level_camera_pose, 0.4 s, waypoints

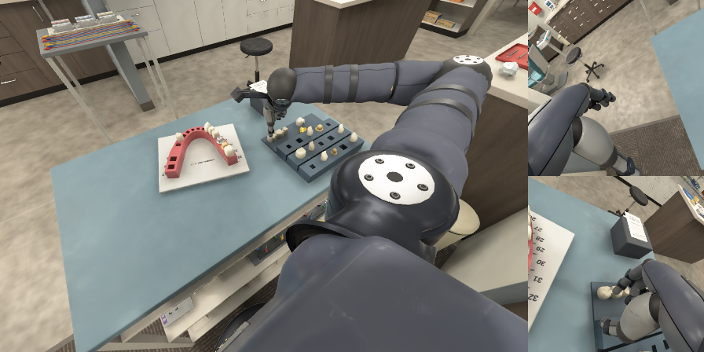R 18 440 542, 0 100 0, -8 0 100, 23, tips 15 20 124, 15 74 126, 6 43 74, -10 40 66, -21 39 59. L -470 253 -9, 0 100 0, 78 0 -62, 96, tips 15 12 123, 21 -106 124, 4 -106 125, -13 -107 122, -28 -104 102. Base. Head -52 52. Camera 563, 0 79 62, 100 0 0
R505610385500600500492500600023t500500500i500500500m500500500r500500500l500500500 L382563248500600500578500438096t500500500i500500500m500500500r500500500l500500500 B500500500 E500500

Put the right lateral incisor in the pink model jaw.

R542611373500600500449500586024i500501500l501500499
